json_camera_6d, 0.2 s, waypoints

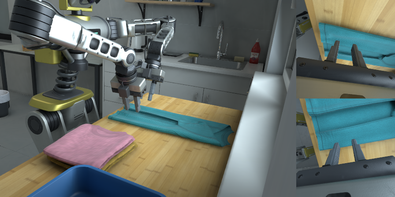R -56 31 913, 10 79 61, 92 16 -36, 32. L -12 -7 1058, -21 98 -3, 90 18 -40, 32. Base. Camera 386, 6 -95 -31
{"right": {"position": [-0.056, 0.031, 0.913], "rotation": [0.385, -0.597, 0.704, 0.917, 0.164, -0.362], "gripper": 0.032}, "left": {"position": [-0.012, -0.007, 1.058], "rotation": [0.381, 0.116, 0.917, 0.899, 0.184, -0.397], "gripper": 0.032}, "base": [0.000, 0.000, 0.000]}

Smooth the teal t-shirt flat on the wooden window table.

{"right": {"position": [-0.073, 0.067, 0.944], "rotation": [0.391, -0.597, 0.701, 0.915, 0.169, -0.367], "gripper": 0.032}, "left": {"position": [-0.016, 0.031, 1.066], "rotation": [0.360, 0.115, 0.926, 0.909, 0.182, -0.376], "gripper": 0.032}, "base": [0.000, 0.000, 0.000]}
